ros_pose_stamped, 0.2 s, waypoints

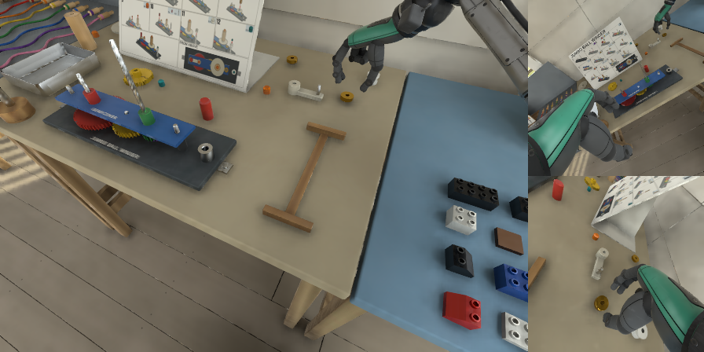R 725 -197 46, 0 0 -100, 66 75 0, 43, tips 15 18 124, 24 75 125, 6 76 125, -10 41 66, -21 39 59. L 420 443 306, -5 -9 -100, -90 44 1, 70, tips 15 -4 124, 24 -89 125, 6 -89 125, -10 -40 66, -22 -40 59. Base. Head 0 34. Camera 219 0 354, 61 0 -79, 0 -100 0
right_pose: {position: {x: 0.7251, y: -0.1965, z: 0.0458}, orientation: {x: 0.351, y: 0.937, z: 0.000, w: 0.003}}
right_gripper: {position: 0.0427}
right_thumb: {thumb_x: 0.0151, thumb_y: 0.0182, thumb_z: 0.1243}
right_index: {index_x: 0.0237, index_y: 0.0754, index_z: 0.1253}
right_middle: {middle_x: 0.0064, middle_y: 0.0762, middle_z: 0.1252}
right_ring: {ring_x: -0.0097, ring_y: 0.0405, ring_z: 0.0656}
right_little: {little_x: -0.0210, little_y: 0.0393, little_z: 0.0594}
left_pose: {position: {x: 0.4204, y: 0.4427, z: 0.3055}, orientation: {x: 0.530, y: -0.847, z: 0.024, w: 0.043}}
left_gripper: {position: 0.0697}
left_thumb: {thumb_x: 0.0151, thumb_y: -0.0044, thumb_z: 0.1243}
left_index: {index_x: 0.0236, index_y: -0.0889, index_z: 0.1255}
left_middle: {middle_x: 0.0061, middle_y: -0.0894, middle_z: 0.1248}
left_ring: {ring_x: -0.0101, ring_y: -0.0402, ring_z: 0.0659}
left_little: {little_x: -0.0218, little_y: -0.0395, little_z: 0.0591}
base: {forward: 0.0000, left: 0.0000, turn_left: 0.000}
head: {pan: 0.001, tilt: 0.601}

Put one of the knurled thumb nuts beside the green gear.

right_pose: {position: {x: 0.7253, y: -0.1967, z: 0.0455}, orientation: {x: 0.351, y: 0.936, z: 0.000, w: 0.002}}
right_gripper: {position: 0.0425}
right_thumb: {thumb_x: 0.0151, thumb_y: 0.0186, thumb_z: 0.1243}
right_index: {index_x: 0.0238, index_y: 0.0753, index_z: 0.1253}
right_middle: {middle_x: 0.0064, middle_y: 0.0760, middle_z: 0.1252}
right_ring: {ring_x: -0.0097, ring_y: 0.0404, ring_z: 0.0648}
right_little: {little_x: -0.0216, little_y: 0.0394, little_z: 0.0588}
left_pose: {position: {x: 0.4209, y: 0.4435, z: 0.3039}, orientation: {x: 0.530, y: -0.846, z: 0.023, w: 0.042}}
left_gripper: {position: 0.0699}
left_thumb: {thumb_x: 0.0152, thumb_y: -0.0045, thumb_z: 0.1244}
left_index: {index_x: 0.0235, index_y: -0.0890, index_z: 0.1255}
left_middle: {middle_x: 0.0061, middle_y: -0.0897, middle_z: 0.1248}
left_ring: {ring_x: -0.0102, ring_y: -0.0403, ring_z: 0.0657}
left_little: {little_x: -0.0211, little_y: -0.0396, little_z: 0.0586}
base: {forward: 0.0001, left: -0.0001, turn_left: 0.000}
